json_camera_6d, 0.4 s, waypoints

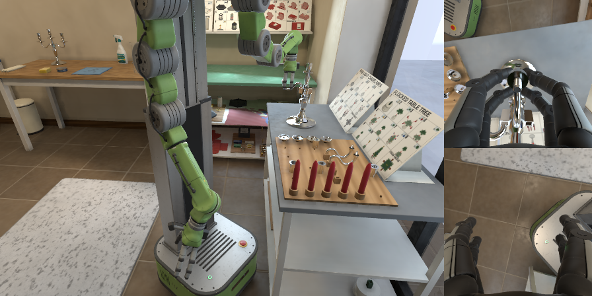R -143 391 954, -37 86 34, -14 -42 90, 126, tips 18 -74 147, 18 74 147, -18 74 147, -18 -74 147. L 375 -348 1518, 1 88 48, 26 -47 85, 11, tips 19 13 147, 18 -14 147, -18 -14 147, -18 13 147. Base. Camera 1379, -1 -87 -49
{"right": {"position": [-0.143, 0.391, 0.954], "rotation": [-0.918, -0.285, -0.275, -0.140, -0.415, 0.899], "gripper": 0.126, "thumb": [0.018, -0.074, 0.147], "index": [0.018, 0.074, 0.147], "middle": [-0.018, 0.074, 0.147], "ring": [-0.018, -0.074, 0.147]}, "left": {"position": [0.375, -0.348, 1.518], "rotation": [-0.966, -0.114, 0.231, 0.257, -0.467, 0.846], "gripper": 0.011, "thumb": [0.019, 0.013, 0.147], "index": [0.018, -0.014, 0.147], "middle": [-0.018, -0.014, 0.147], "ring": [-0.018, 0.013, 0.147]}, "base": [0.000, 0.000, 0.000]}

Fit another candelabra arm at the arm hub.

{"right": {"position": [-0.143, 0.390, 0.954], "rotation": [-0.919, -0.284, -0.275, -0.140, -0.416, 0.898], "gripper": 0.126, "thumb": [0.018, -0.074, 0.147], "index": [0.018, 0.074, 0.147], "middle": [-0.018, 0.074, 0.147], "ring": [-0.018, -0.074, 0.147]}, "left": {"position": [0.375, -0.348, 1.518], "rotation": [-0.966, -0.114, 0.231, 0.257, -0.467, 0.846], "gripper": 0.024, "thumb": [0.019, 0.020, 0.146], "index": [0.018, -0.020, 0.146], "middle": [-0.018, -0.020, 0.147], "ring": [-0.018, 0.020, 0.147]}, "base": [0.000, 0.000, 0.000]}
